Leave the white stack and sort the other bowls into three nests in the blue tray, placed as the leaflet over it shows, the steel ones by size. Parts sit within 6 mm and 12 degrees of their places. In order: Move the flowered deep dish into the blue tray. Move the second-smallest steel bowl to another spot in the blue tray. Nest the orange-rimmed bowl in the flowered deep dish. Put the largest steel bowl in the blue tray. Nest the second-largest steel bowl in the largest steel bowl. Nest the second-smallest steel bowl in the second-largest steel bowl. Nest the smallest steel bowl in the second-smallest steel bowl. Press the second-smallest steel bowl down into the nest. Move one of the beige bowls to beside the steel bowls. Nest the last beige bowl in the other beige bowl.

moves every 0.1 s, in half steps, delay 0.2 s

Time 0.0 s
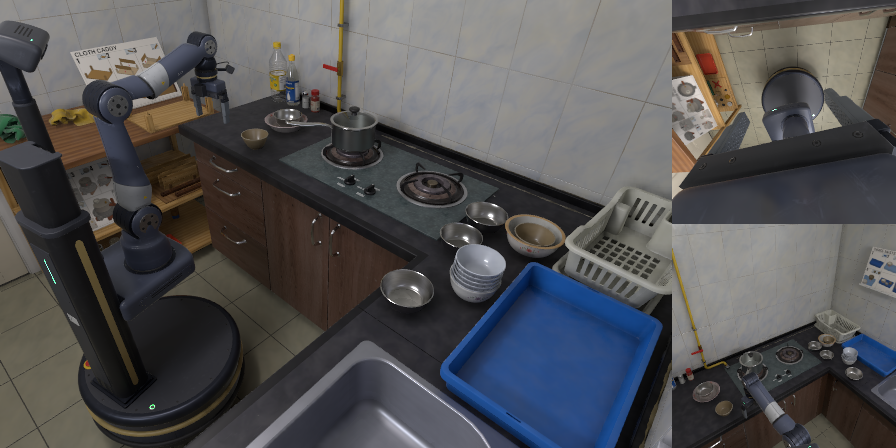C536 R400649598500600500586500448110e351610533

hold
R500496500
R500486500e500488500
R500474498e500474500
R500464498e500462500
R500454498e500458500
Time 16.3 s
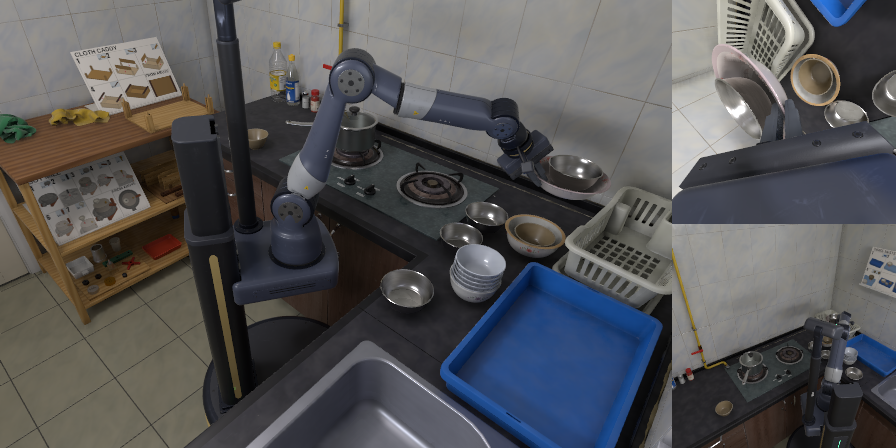C536 R630638485565575514427566484006e509576490

R502530400501490496500
R501536396500490498500
R501538398498490498500
R502542400498490498500
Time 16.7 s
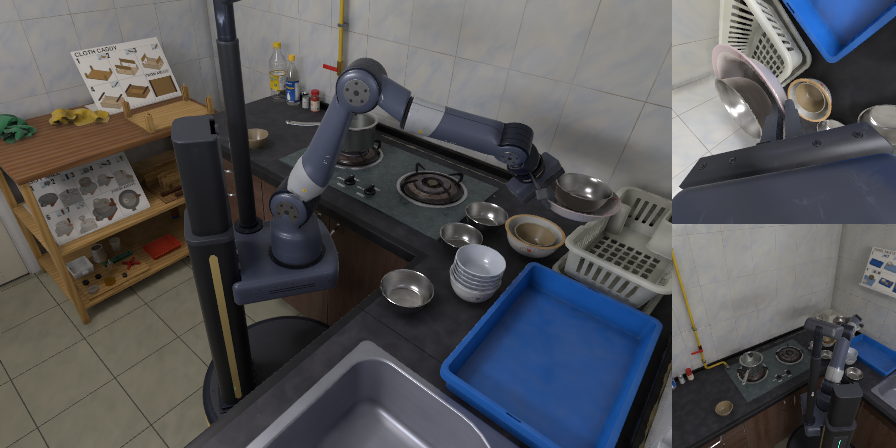C536 R630644466564575520429567479006e514579482

R500544402500488498500
R500546404500488498500
R500548404500488498500
R499552406500488498500
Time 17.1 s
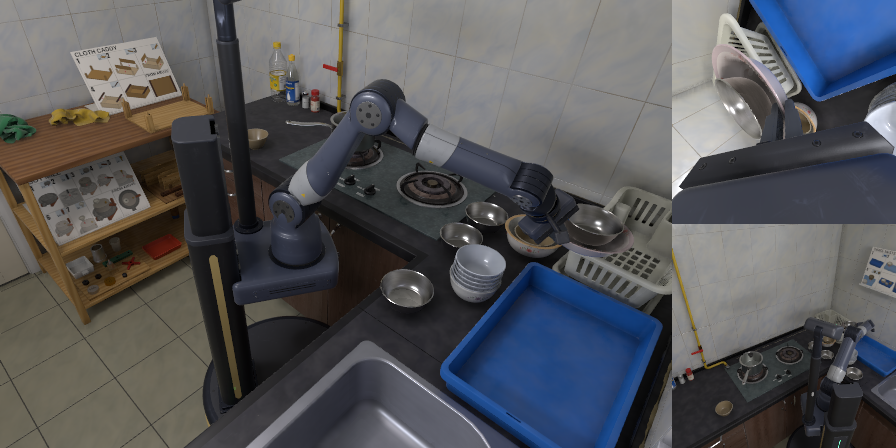C536 R631654444561575525431566472006e522586470

R499556408498490498500
R498556410499490496500
R498556414501488496500
R497552426500490498500
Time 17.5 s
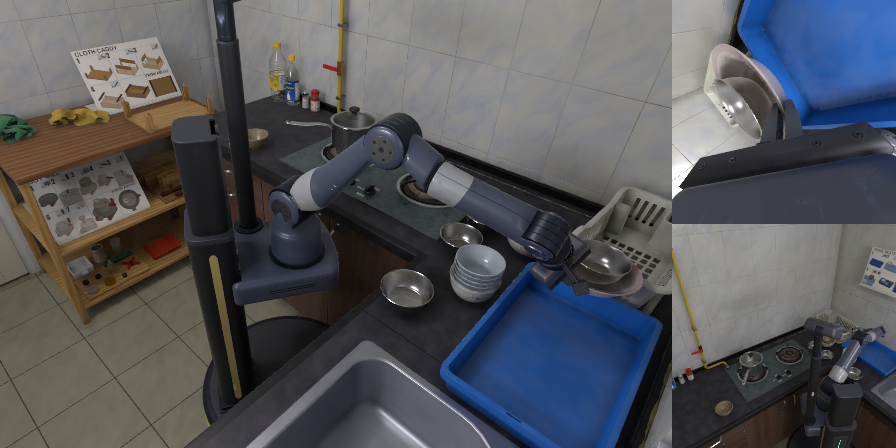C536 R631668421558575531434566464006e531602453

R498542442500492498500
R498522469
hold
R500494502
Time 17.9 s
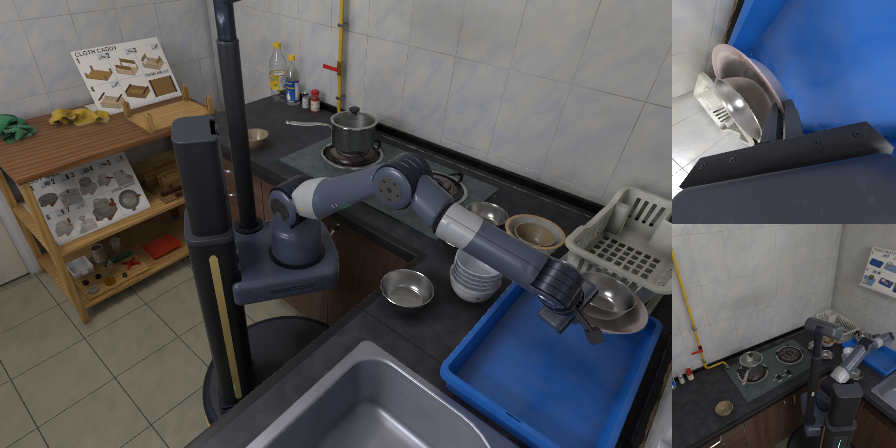C536 R630678409556575535436566460006e535613444

hold
R498500500
R498524498503498496500
R497552495503498495500
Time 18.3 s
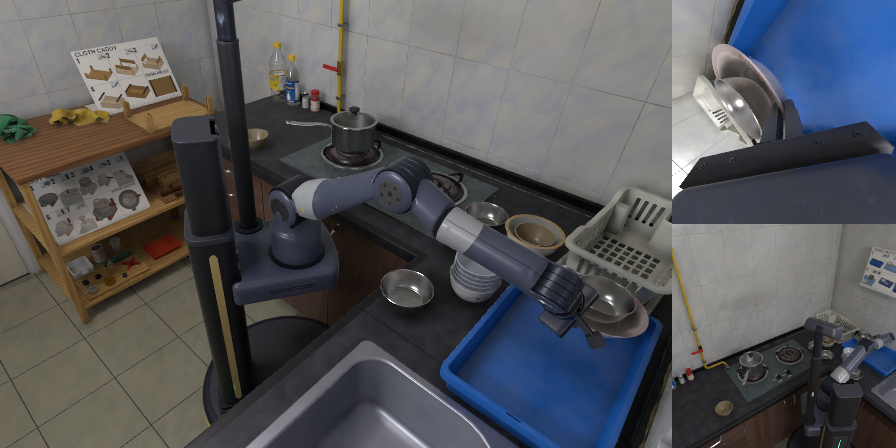C536 R631679408556575535436566460006e535615443

R496572497
R498570500
R498556502502500498500
R498538502
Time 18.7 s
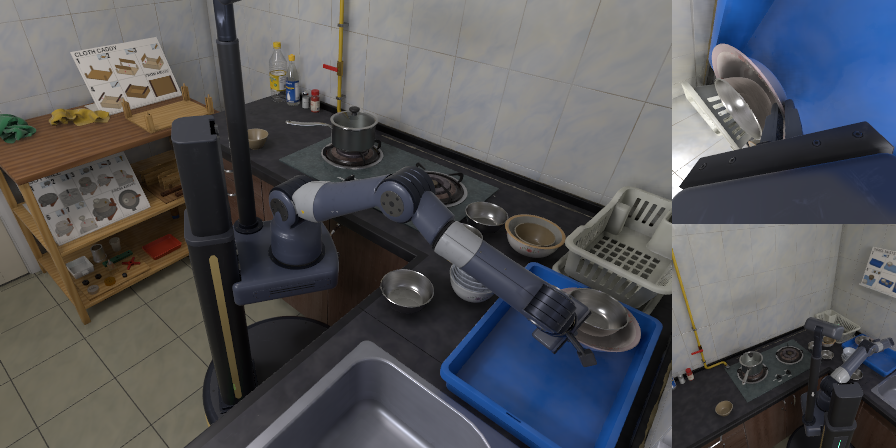C536 R630691408557574536438568461006e536620441

R498516502
R498502502
hold
hold
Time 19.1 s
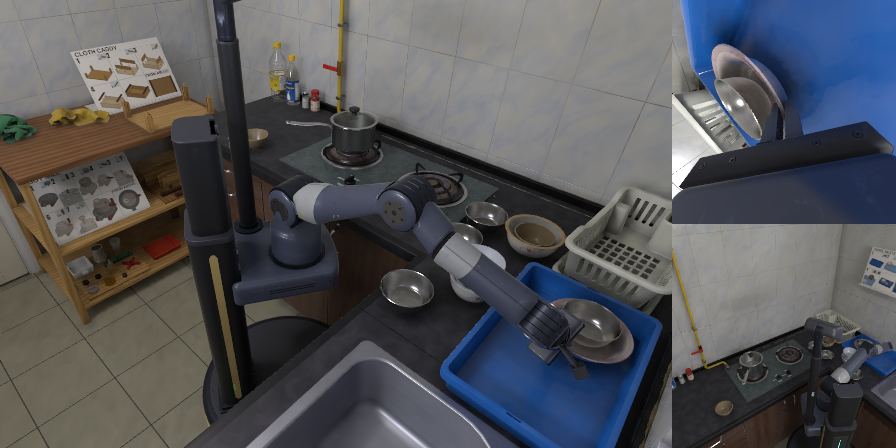C536 R630698408558573536438568461006e538624439

R496500501
R492502500
hold
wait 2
R497502504500500502515
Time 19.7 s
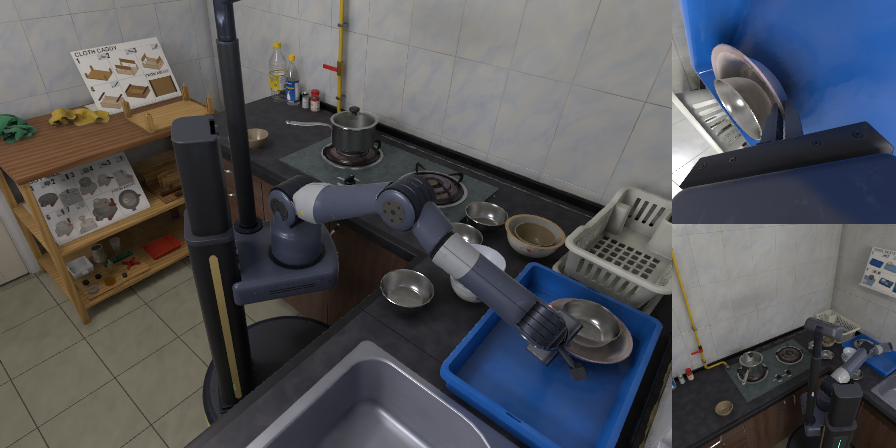C536 R630698407558573537438569461006e537624439

hold
hold
hold
hold
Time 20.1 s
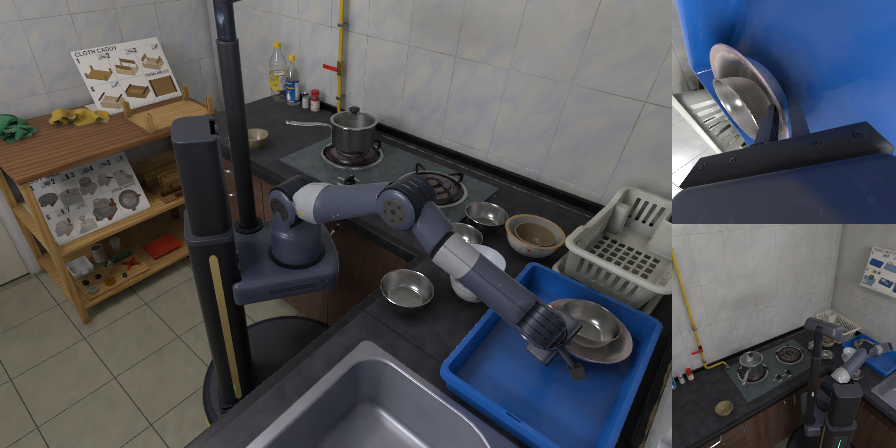C536 R630699408558573537438568461021e538623439

hold
R484480490
R469460483498500502500
R470446486494504507500
R480444496491508514500
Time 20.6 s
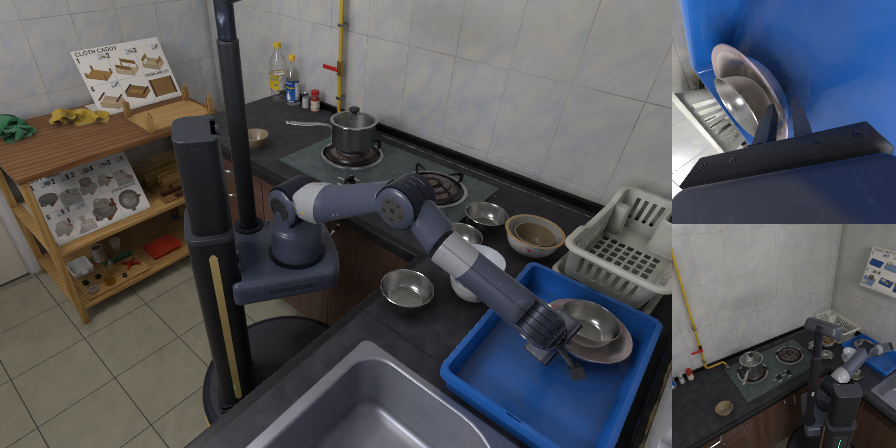C536 R627696406557573536438568461021e537623439

R494446507487512522500
R505450517486516526500
R512452523486516528500
R511450525486516530500
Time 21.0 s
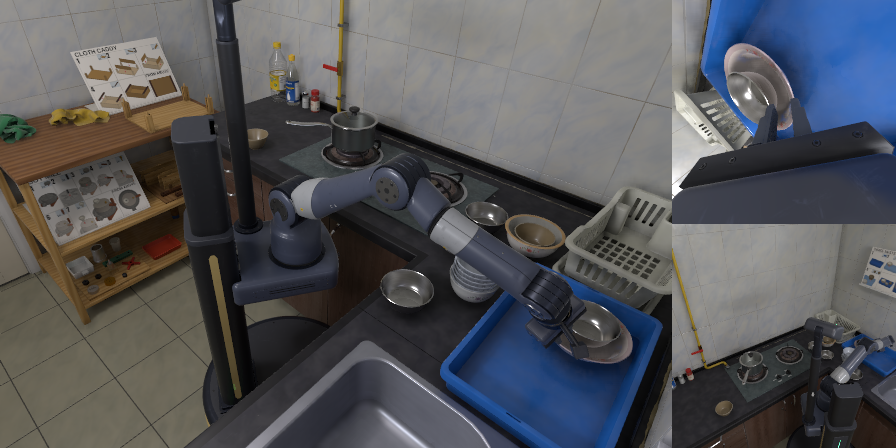C536 R625685406550582527427557461021e534613443

R511452525486516530500
R511454525486516530500
R509462524490514527500
R508472522494512521500
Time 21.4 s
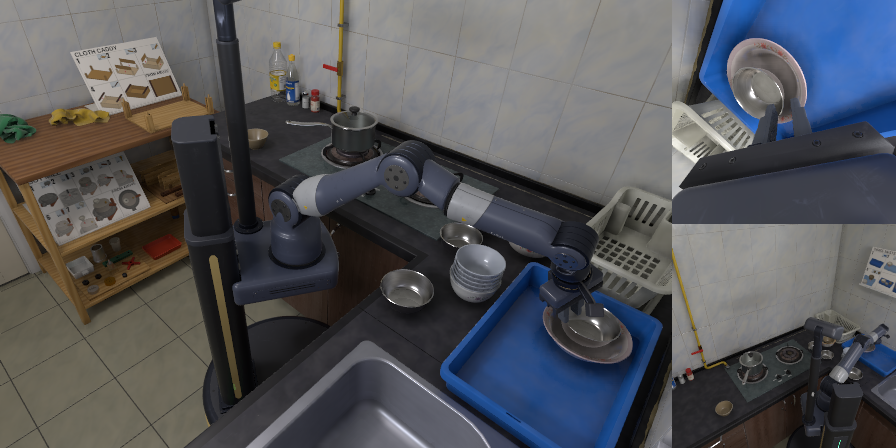C536 R627675411533594512413535466021e538610451

R504484511496506511500
R501494506
hold
hold
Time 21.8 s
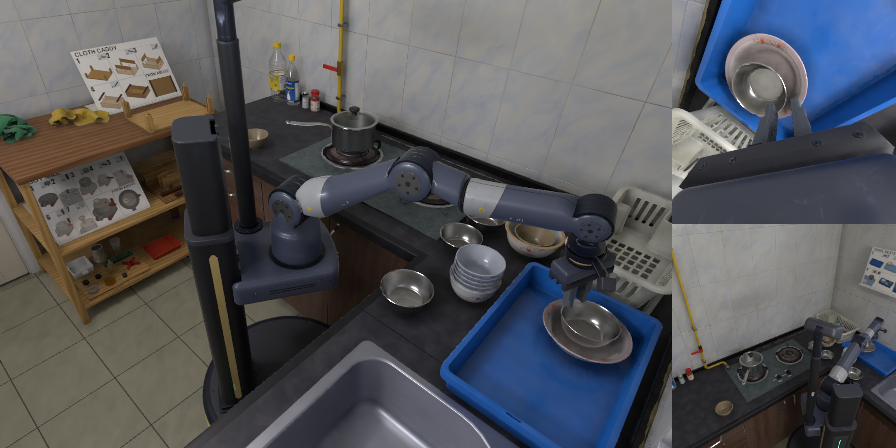C536 R629670414521598506407522471021e544615454

R506528501
R511560504
R515582505
R515580505
R513568505
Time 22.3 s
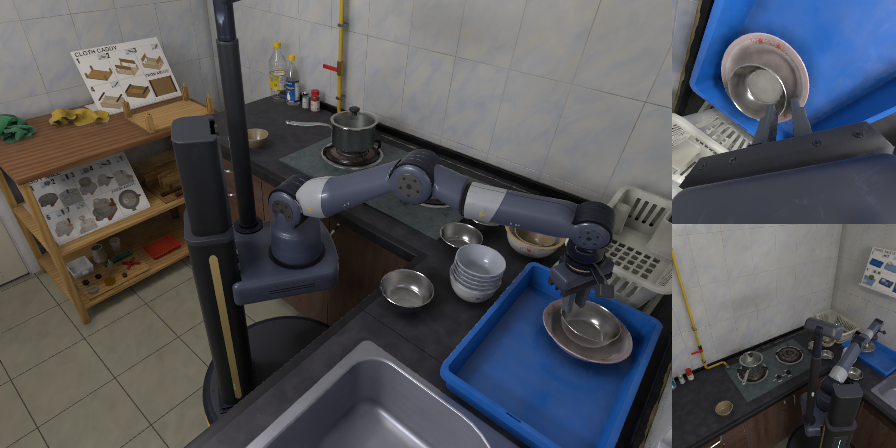C536 R630676415521598506407522471021e545617454

R509546506
R504522503
hold
hold
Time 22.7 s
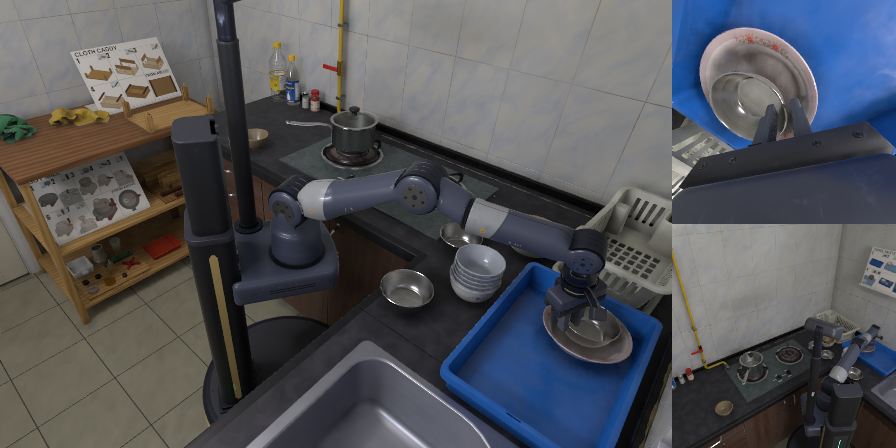C536 R634691415521598506407522471021e548623454

R498498502502500500478
R498498502
hold
hold
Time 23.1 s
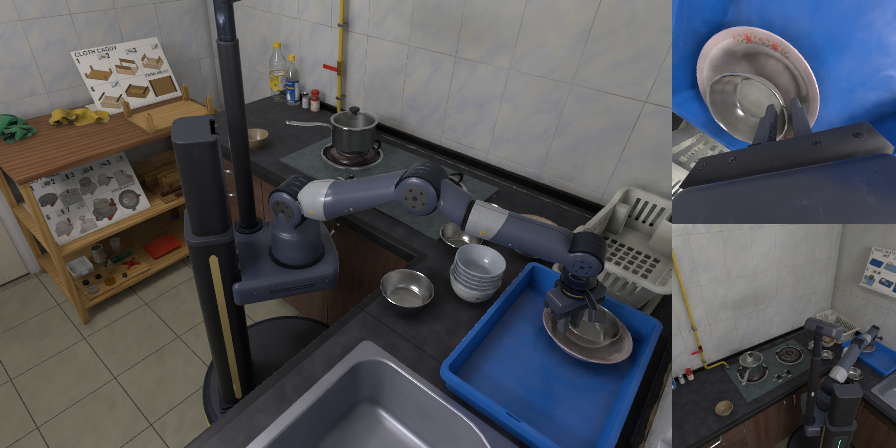C536 R634692416521597507407522471013e548624453

hold
hold
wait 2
R498466502
R494436499498502498500
